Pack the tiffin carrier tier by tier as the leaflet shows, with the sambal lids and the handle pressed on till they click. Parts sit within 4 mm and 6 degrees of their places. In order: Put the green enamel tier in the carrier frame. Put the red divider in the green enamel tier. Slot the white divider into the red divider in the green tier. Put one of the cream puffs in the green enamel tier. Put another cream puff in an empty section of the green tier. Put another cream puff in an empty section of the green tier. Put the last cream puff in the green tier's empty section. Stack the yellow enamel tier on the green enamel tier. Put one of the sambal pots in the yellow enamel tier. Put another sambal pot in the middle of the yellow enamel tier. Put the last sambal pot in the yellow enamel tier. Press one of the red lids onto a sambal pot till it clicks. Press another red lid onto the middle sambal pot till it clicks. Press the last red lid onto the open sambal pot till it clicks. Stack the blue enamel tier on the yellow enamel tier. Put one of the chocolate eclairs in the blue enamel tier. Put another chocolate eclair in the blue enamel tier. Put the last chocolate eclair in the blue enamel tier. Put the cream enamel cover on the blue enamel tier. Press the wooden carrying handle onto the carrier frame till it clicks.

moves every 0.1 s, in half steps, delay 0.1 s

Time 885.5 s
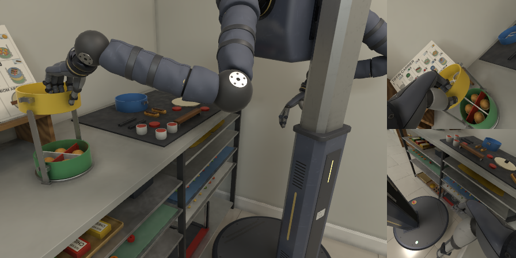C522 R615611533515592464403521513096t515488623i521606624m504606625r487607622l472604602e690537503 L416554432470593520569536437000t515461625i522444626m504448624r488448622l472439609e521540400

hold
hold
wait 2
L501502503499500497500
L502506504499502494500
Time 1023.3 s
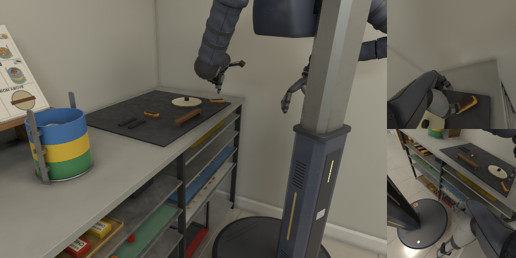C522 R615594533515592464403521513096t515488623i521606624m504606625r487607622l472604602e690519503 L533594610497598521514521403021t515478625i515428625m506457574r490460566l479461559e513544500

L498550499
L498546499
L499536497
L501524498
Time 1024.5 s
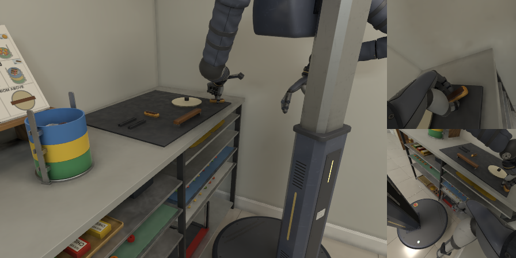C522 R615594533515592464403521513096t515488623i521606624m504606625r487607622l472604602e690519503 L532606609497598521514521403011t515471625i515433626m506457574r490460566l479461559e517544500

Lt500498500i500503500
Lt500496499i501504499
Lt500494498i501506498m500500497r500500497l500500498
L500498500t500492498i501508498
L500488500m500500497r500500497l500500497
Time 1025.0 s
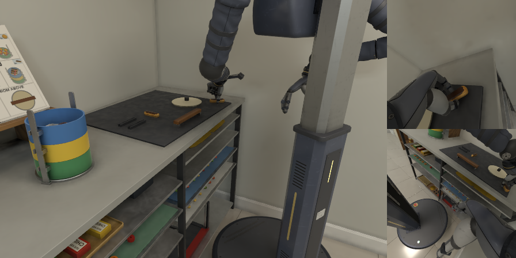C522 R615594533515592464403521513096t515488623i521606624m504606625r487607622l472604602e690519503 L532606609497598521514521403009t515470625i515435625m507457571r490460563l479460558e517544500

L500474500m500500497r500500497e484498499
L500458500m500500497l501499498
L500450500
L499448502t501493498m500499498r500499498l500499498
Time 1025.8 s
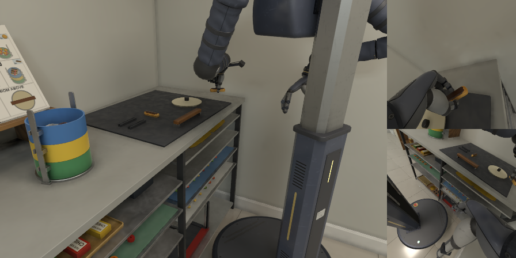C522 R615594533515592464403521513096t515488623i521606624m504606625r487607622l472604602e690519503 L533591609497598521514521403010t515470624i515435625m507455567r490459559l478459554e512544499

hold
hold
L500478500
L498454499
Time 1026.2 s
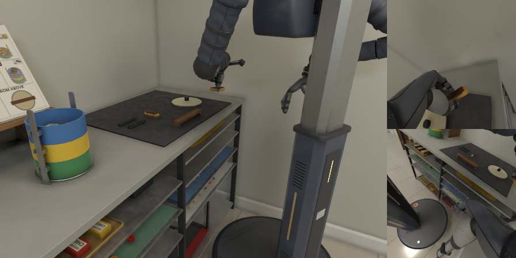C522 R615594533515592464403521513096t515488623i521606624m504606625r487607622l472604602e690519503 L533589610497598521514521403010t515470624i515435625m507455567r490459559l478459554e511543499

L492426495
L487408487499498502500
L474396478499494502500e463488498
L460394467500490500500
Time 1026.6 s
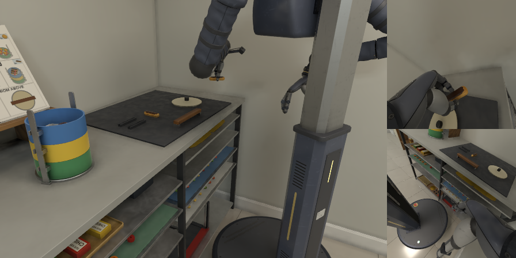C522 R615594533515592464403521513096t515488623i521606624m504606625r487607622l472604602e690519503 L529570607496598521516521403010t515470624i515435625m507455567r490459559l478459554e506542499

L443406451500488500500
L431422441500486500500
L420442432498482499500
L413458425498480499500
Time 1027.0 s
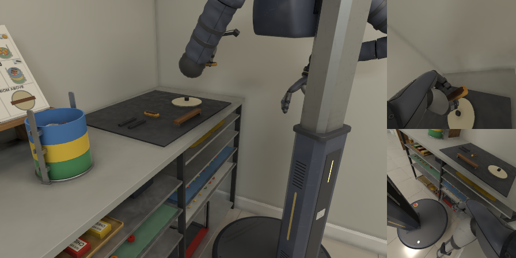C522 R615594533515592464403521513096t515488623i521606624m504606625r487607622l472604602e690519503 L518554597494598521524522405010t515470624i515435625m507455567r490459559l478459554e499541495

L408474421497480501500e450496434
L406484420497480501500e450492427
L405490419500480500500
L405490419500480500500
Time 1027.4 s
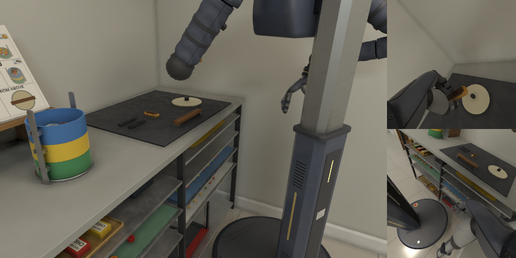C522 R615593533515592464403521513096t515488623i521606624m504606625r487607622l472604602e690519503 L498549580492598519538521410010t515470624i515435625m507455567r490459559l478459554e489540481

L406490420499480502500
L409490420497480501500
L411492416498480499500
L412490415500478500500e470464409
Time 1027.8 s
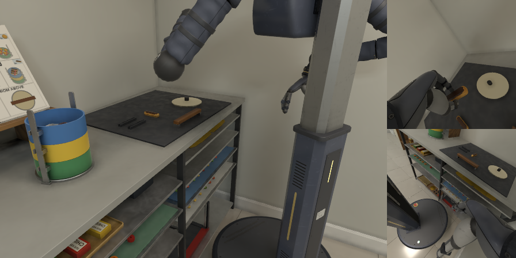C522 R615594533515592464403521513096t515488623i521606624m504606625r487607622l472604602e690519503 L478547563489598518550521416010t515470624i515435625m507455567r490459559l478459554e482537463

L413490413499478502500
L414490411499480502500
L417490411500480500500
L418488409500480500500
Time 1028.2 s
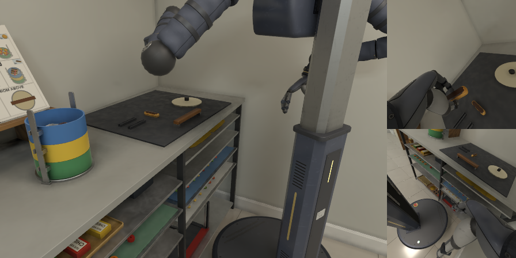C522 R615594533515592464403521513096t515488623i521606624m504606625r487607622l472604602e690519503 L458544541486598516564521426010t515470624i515435625m507455567r490459559l478459554e476526438

L421490408498480499500
L422490407497480501500
L423490405499478502500
L425490402500478500500
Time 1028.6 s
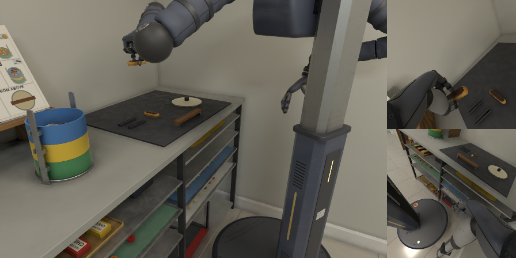C522 R615593533515592464403521513096t515488623i521606624m504606625r487607622l472604602e690519503 L441542521484598513574521436010t515470624i515435625m507455567r490459559l478459554e477514420

L428490401500480500500
L429488399499480502500
L432488399499478502500
L433490397497478501500
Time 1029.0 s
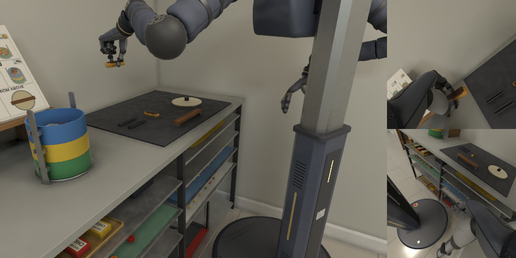C522 R615593533515592464403521513096t515488623i521606624m504606625r487607622l472604602e690519503 L427540502482598512582521447010t515470624i515435625m507455567r490459559l478459554e485513411

L433490397497480501500
L436490397500480500500
L436492397500480500500
L437494395499480502500e518494483
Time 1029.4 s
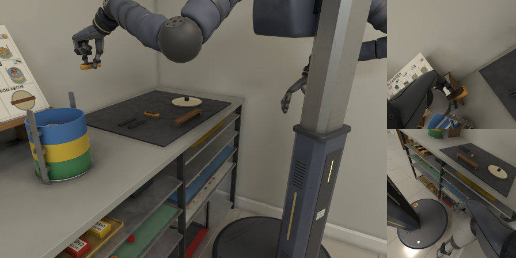C522 R615594533515592464403521513096t515488623i521606624m504606625r487607622l472604602e690519503 L413538480481598509589521460010t515470624i515435625m507455567r490459559l478459554e493513405

L438502398499480502500
L438514398500480500500
L440536404500480500500
L447560413497482501500
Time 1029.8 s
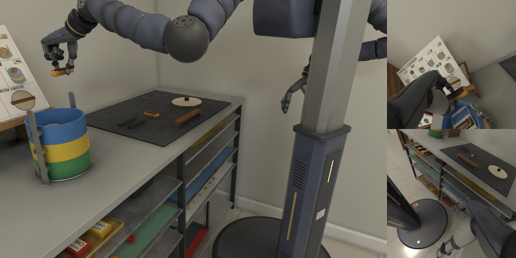C522 R615593533515592464403521513096t515488623i521606624m504606625r487607622l472604602e690519503 L400539458480598506594521473010t515470624i515435625m507455567r490459559l478459554e496513402

L457584430497486501500
L470600447499490502500e507520512
L482602469499492502500
L491594485
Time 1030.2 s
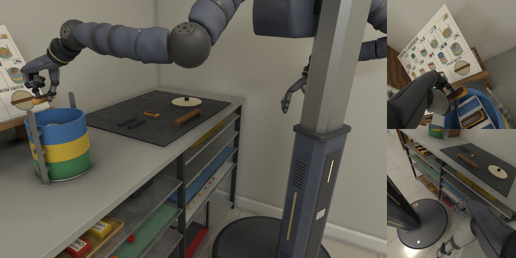C522 R615593533515592464403521513096t515488623i521606624m504606625r487607622l472604602e690519503 L391558444480598503596520482010t515470624i515435625m507455567r490459559l478459554e497516404

L498572496
L500546500t502493498r500499500
L502522501
hold
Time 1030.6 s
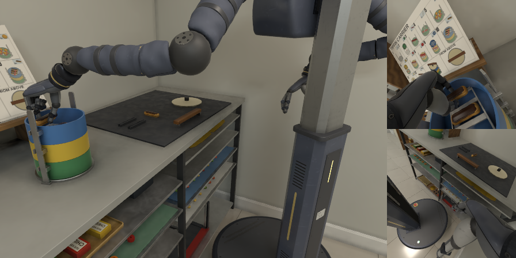C522 R615593533515592464403521513096t515488623i521606624m504606625r487607622l472604602e690519503 L390572442479598503596521483010t516470624i515435625m507455567r490458559l478459554e498521408

hold
hold
hold
L499508502503500499500
L499516502
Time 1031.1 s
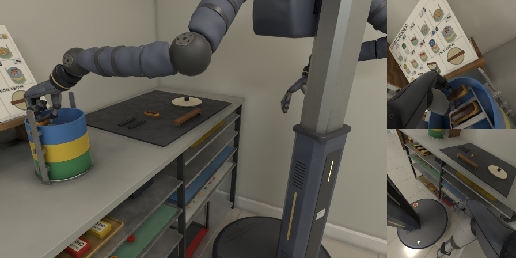C522 R615593533515592464403521513096t515488623i521606624m504606625r487607622l472604602e690519503 L390572443480598503596521483010t517470624i515435625m507455567r490458559l478459554e498521408

L500518500
L500516500
L500516500t499493499
L500512500t499495499i500505499
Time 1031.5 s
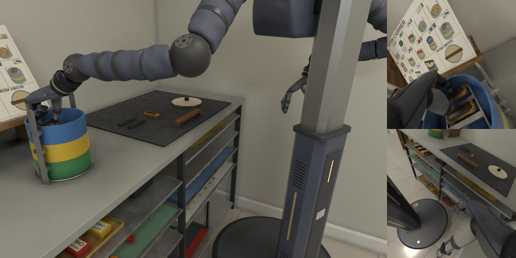C522 R615593533515592464403521513096t515488623i521606624m504606625r487607622l472604602e690519503 L390576443480598504596521483010t516470624i515435625m507455567r490458559l478459554e498522409

L500508500t500498500i500502500
L500504500t501501500i500499500
Lt501502500i501498500
Lt501503500
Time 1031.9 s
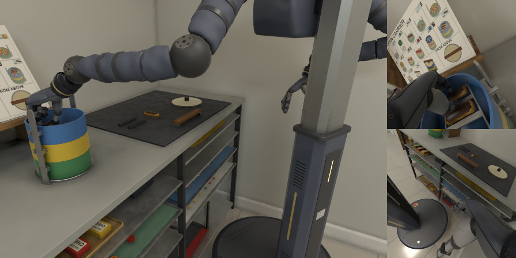C522 R615594533515592464403521513096t515488623i521606624m504606625r487607622l472604602e690519503 L390576443479598504596521483011t516470624i515433626m507455567r490458559l478459554e498523409

hold
hold
Lt501503500
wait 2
Lt501504501
hold
Lt501504501
L502500501t501505501
L502486501
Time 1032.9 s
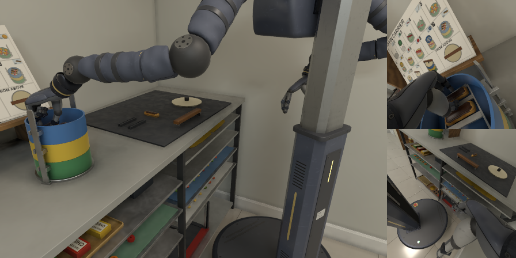C522 R615594533515592464403521513096t515488623i521606624m504606625r487607622l472604602e690519503 L390576443479598504596521483012t516471624i516432626m507455567r490458559l478459554e498522409

L502466501t501505501
L501438506502498501500
L504418512500496500500t499503500i499496500m500500502r500500502l500500501
L508408529499492497500m500501504l501502503
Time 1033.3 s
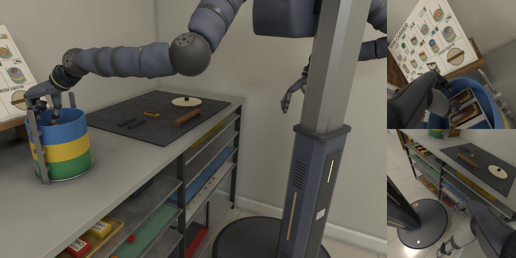C522 R615593533515592464403521513096t515488623i521606624m504606625r487607622l472604602e690519503 L390567444479598504596521484018t517476625i516432626m507455567r490458559l478459554e498520407

L509408549500488496500t498502500m500501505e477484502
L513430575499482494500m500501504r500500502l501501503e465494518
L520456594498476492500m500500502l500500502e454504534
L523488605501472491500m500500502r500500502l500500502e450512548
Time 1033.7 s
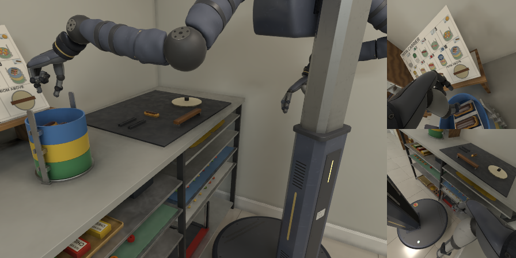C522 R615594533515592464403521513096t515488623i521606624m504606625r487607622l472604602e690519503 L393551456482598501598518494021t515479625i515428626m507457572r490458562l479461557e491519411

L521510607501472491500r500500502l500500502
L525526604500472493500
L527534601500472493500r500501501
L531540599501472491500r500501501
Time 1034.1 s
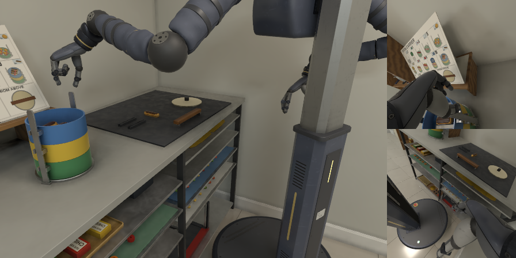C522 R615593533515592464403521513096t515488623i521606624m504606625r487607622l472604602e690519503 L399553478488599499598512516021t515479625i515428626m507457574r490458564l479461559e482523425

L537540598503472492500
L543542595503472492500r500501501
L547542593503472492500
L553540591503472492500
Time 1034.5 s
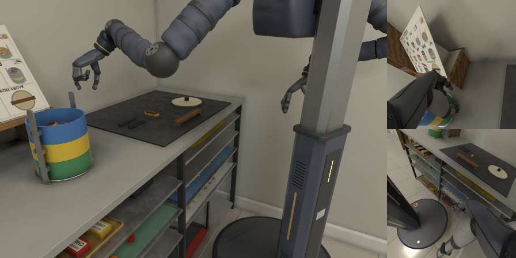C522 R615593533515592464403521513096t515488623i521606624m504606625r487607622l472604602e690519503 L406561496493600498594507534021t515479625i515428626m507457574r490459565l479461559e479530440

L554540590504474493500
L558540587504474493500
L560540584504472493500e523522589
L561540582504472493500e525516587
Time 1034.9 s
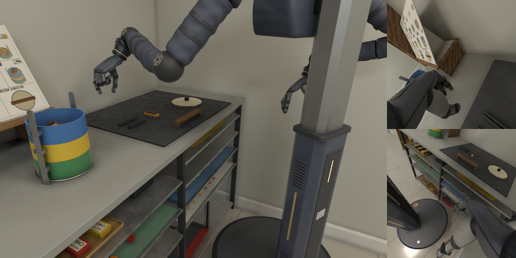C522 R615593533515592464403521513096t515488623i521606624m504606625r487607622l472604602e690519503 L419571517499600500584500555021t515479625i515428626m507457574r490460566l479461559e483538465

L562540581504472493500
L565540580504472493500
L569540578506472494500
L568540575506474494500
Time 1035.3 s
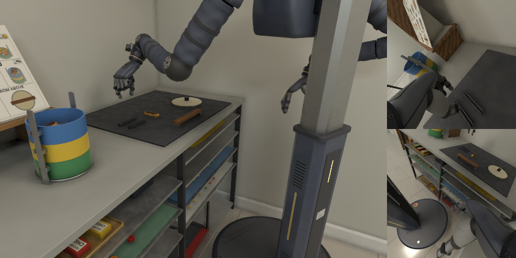C522 R615593533515592464403521513096t515488623i521606624m504606625r487607622l472604602e690519503 L433580535503600504570495571021t515479625i515428626m507457574r490460566l479461559e491541484

L566538574505474496500
L560534565505476496500
L551528554505480496500
L537522538504486498500
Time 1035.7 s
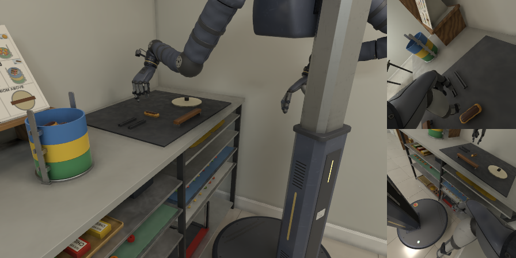C522 R615594533515592464403521513096t515488623i521606624m504606625r487607622l472604602e690519503 L447587550505599509556490583021t515479625i515428626m507457574r490460566l479461559e499540498

L526514526503492499500
L514508511501496498500
L503502502501498498500
hold
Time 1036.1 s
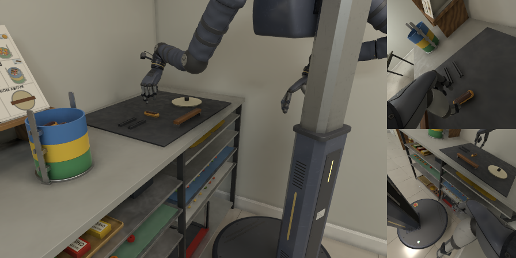C522 R615594533515592464403521513096t515488623i521606624m504606625r487607622l472604602e690519503 L451590555506599510551488585021t515479625i515428626m507457574r490460566l479461559e502539502

hold
hold
L500510500
L500524500
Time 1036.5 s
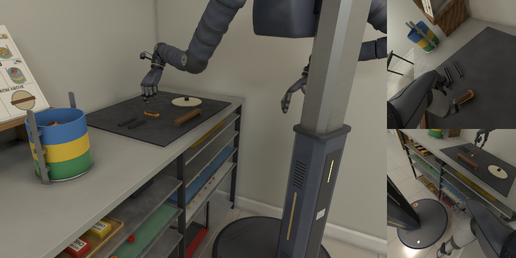C522 R615594533515592464403521513096t515488623i521606624m504606625r487607622l472604602e690519503 L451590555506599511550488585021t515479625i515428626m507457574r490460566l479461559e502539502

L500540500500502500500
L498550499
L500550500
L500546500
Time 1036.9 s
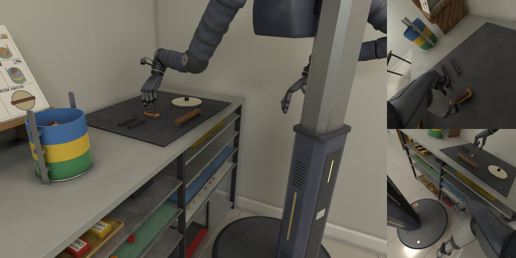C522 R615594533515592464403521513096t515488623i521606624m504606625r487607622l472604602e690519503 L451598555506599510551488585021t515479625i515428626m507457574r490460566l479461559e502539502

L500534500
L501524498
hold
hold
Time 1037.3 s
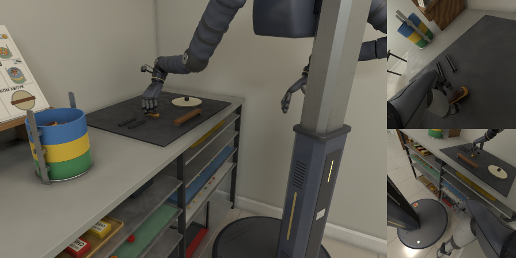C522 R615594533515592464403521513096t515488623i521606624m504606625r487607622l472604602e690519503 L451606555506599510551488585021t515479625i515428626m507457574r490460566l479461559e502538504

hold
Lt500494500i500506500
Lt500493500i500507500
Lt500493499i500507499
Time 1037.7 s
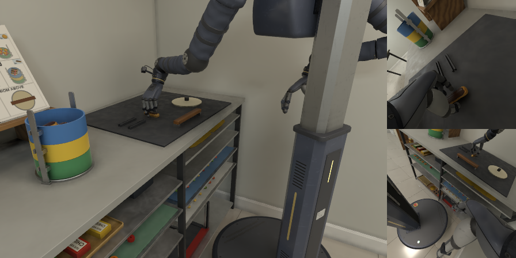C522 R615594533515592464403521513096t515488623i521606624m504606625r487607622l472604602e690519503 L451606555506599510551488585015t515474625i515433626m507457574r490460566l479461559e502538504

Lt500494499i501507499
Lt500495500i501506500
Lt500497499i500504499
Lt500494498i500506498m500500497r500500497l500500498
